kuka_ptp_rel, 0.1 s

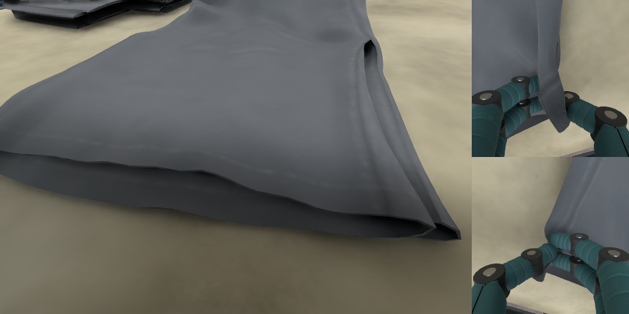R joints 103 40 -46 78 77 -103 -71, 605 -70 109, 8 13 -99, -59 81 6, 0, tips 0 -2 141, 12 8 145, -12 8 144. L joints 111 44 -63 76 -91 93 108, 607 64 105, 7 -12 -99, 61 79 -5, 0, tips 0 2 141, 12 -9 145, -12 -8 144. Torso joints 374. Base. Head 12 52. Camera 168 16 89, 60 13 -79, 21 -98 0

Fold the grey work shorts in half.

R: PTP_REL {A1 0.85, A2 0.64, A3 -0.43, A4 0.89, A5 0.76, A6 -0.20, A7 -2.73}
R: SET_thumb({thumb_x 0.0, thumb_y 1.0, thumb_z -0.3})
R: SET_index({index_x 0.0, index_y -1.5, index_z -0.9})
L: PTP_REL {A1 0.69, A2 0.40, A3 0.09, A4 0.91, A5 0.08, A6 0.61, A7 -2.79}
L: GRIP(0.3)
